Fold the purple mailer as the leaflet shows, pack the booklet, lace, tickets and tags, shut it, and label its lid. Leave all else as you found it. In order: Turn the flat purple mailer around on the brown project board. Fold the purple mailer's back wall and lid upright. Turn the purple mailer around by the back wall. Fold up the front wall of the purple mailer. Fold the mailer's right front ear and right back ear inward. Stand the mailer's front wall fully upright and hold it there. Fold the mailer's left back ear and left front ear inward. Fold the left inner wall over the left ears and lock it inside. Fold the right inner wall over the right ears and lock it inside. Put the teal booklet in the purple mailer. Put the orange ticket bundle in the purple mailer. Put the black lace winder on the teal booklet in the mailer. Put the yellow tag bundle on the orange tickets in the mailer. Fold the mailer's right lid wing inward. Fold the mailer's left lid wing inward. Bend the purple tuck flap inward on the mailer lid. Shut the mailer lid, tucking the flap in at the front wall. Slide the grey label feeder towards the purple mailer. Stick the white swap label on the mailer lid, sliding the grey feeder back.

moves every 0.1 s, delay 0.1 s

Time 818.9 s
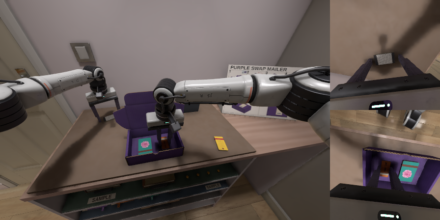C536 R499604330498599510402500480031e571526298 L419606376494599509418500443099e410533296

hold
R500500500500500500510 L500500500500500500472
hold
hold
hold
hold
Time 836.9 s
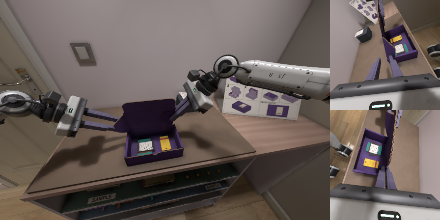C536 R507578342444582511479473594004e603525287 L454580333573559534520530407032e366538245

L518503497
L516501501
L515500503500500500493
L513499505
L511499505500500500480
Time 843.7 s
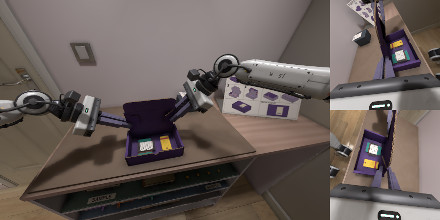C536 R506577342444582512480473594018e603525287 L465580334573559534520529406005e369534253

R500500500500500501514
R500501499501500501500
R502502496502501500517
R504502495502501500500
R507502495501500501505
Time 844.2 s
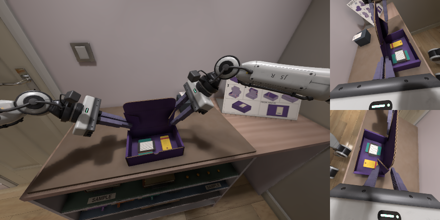C536 R507578341443581513481471594049e604525286 L465580334574559534519529406005e369534253

R511503495500500500500
R514499497
R516493502500501498500
R514482507501502495496
R508467512502503490500
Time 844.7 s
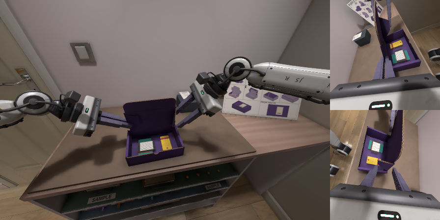C536 R513577340444582515481470594054e609525282 L465580334574559534519529406005e369534253

R500456514502503487500e472462507
R493450514502504486500
R483454511503504487500
R470464504503503491500
R459476497502502495500
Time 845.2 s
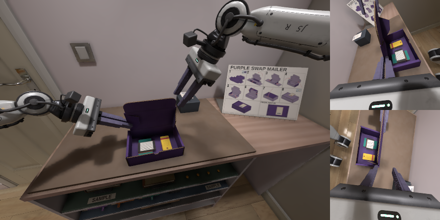C536 R511555346464591521481471594054e593508286 L465580334573559534519529406005e369534253

R446485491501501499500 L502501499500501500490
R444496486500501501496
R449506484499500502500 L507502500
R470509486499501501500
R489505484498501501500
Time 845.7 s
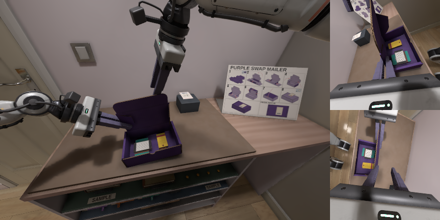C536 R488547341470593522480471594046e571500288 L465580334574559533519529406007e369534253

R498508483497500501500e505498498
R500513484495500501500
R501516486494500500500
R501519488493500499500
R500522491492500499500
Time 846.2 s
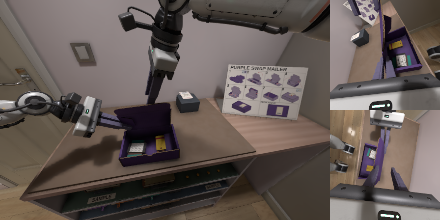C536 R486551333471594517481477595045e572500288 L465581333573561532516530406008e369534253

R499524494492500499500
R499523497491500499500
R500523499491499499500
R500522500491499498491
R500519500491500498500
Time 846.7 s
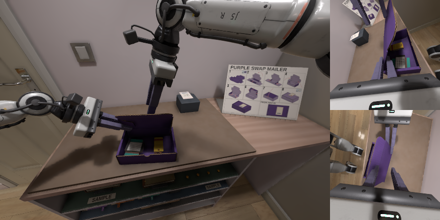C536 R486559331473596502480492598046e569505291 L465582333572561532516530406012e369534254

R500516499492500498500
R500513499495500499500
R500511499497500499500 L500493503499497496510
L500493503499497496506
hold
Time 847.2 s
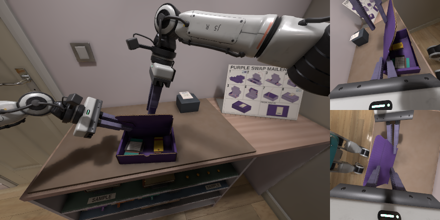C536 R486562330475596490481506598036e563509294 L465582333572561532516531406012e369534254

hold
hold
hold
R500506500
hold
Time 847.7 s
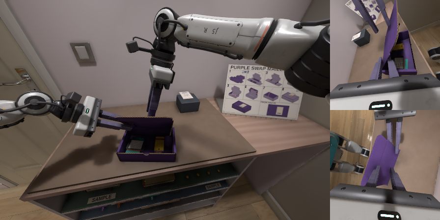C536 R486564330476596489480506598036e563510294 L465580334573559533518530406019e369534253

L500499500500499499513
L499499499
L498500497500500500529
L497501495500501500500
L495502493500501500535
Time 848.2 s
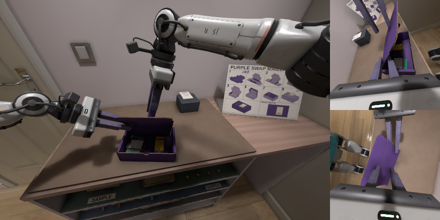C536 R486564330476596490480505598036e563510294 L465580333573559534519530406024e368535252

L494503491
L491503491
L487503492498500501500
L487504490494499503507
L491506488490499506500
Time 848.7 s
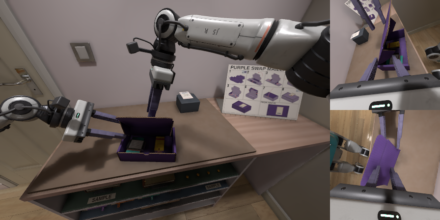C536 R486564330476596490480505598037e564510294 L459582329573560532519528406060e366536247

L497508486485499510509
L503510485481498512500
L505509486483498511500
L504507490488498508500
L502504494493499505500
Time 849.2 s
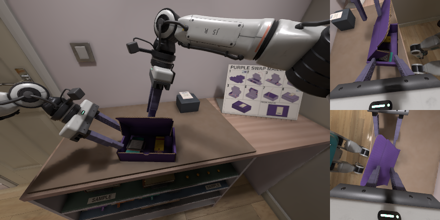C536 R486564330476596490480505598036e563510294 L459586321560579515519504402070e369532254

hold
hold
hold
R500496502 L498500502500502500500e501495501
R500491504 L496501505500506500500e502496504
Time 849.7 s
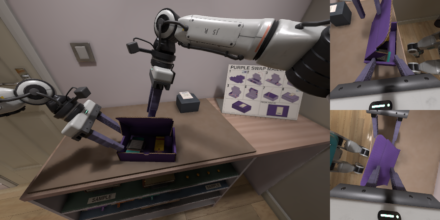C536 R486564330476596490480505598036e563510294 L460587320558581511519500402070e371530256

R500483506502501500500 L493501509500510500500
R501476508504502499506 L490504510500512500500
R501470507508505498500 L491506509500510500500
R502467504512509498512 L494510506500508500500
R503467500516511497500 L497512503
